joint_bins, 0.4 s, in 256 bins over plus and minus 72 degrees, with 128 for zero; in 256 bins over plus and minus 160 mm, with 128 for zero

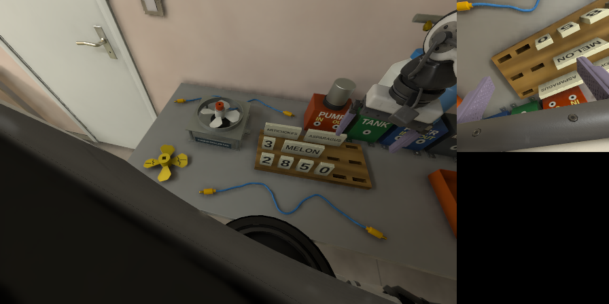R joints 81 109 -73 113 -65 98 -144, 631 -143 224, 0 0 -100, 0 100 0, 110. Torso joints 636. Base. Camera 235 32 557, 52 26 -81, 44 -90 0

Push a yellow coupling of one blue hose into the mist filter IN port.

129 131 126 128 130 125 150 255 128 128 128 128
